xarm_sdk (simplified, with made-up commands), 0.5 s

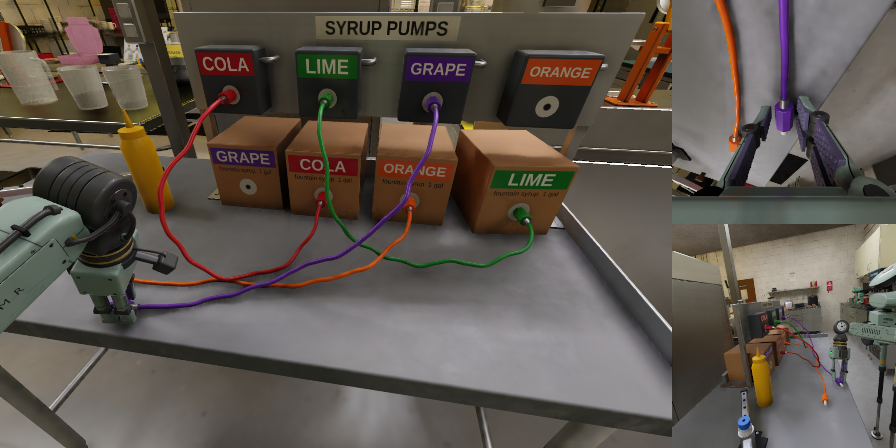R 483 450 29, 8 34 -94, -91 -35 -21, 32. Camera 241 22 429, 79 20 -57, 25 -97 0
arm.set_servo_cartesian([482.8, 450.0, 28.7, -167.5, 16.5, -65.3])
arm.set_gripper_position(227)

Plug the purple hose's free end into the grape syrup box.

arm.set_servo_cartesian([482.7, 450.0, 28.8, -167.5, 16.5, -65.0])
arm.set_gripper_position(0)
